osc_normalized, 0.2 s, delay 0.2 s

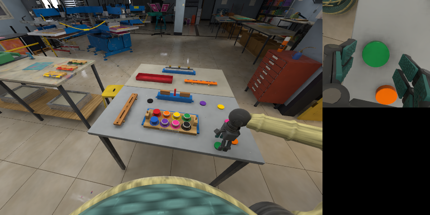R 454 -401 51, 0 1 -100, 97 -26 0, 76. Base. Head -4 43. Camera 132 -8 680, 72 -6 -69, -8 -100 0

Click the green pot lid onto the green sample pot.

[-0.005, -0.008, -0.081, 0.000, 0.000, 0.000, -0.36, 0.000, 0.000, 0.000, 0.000, 0.000]
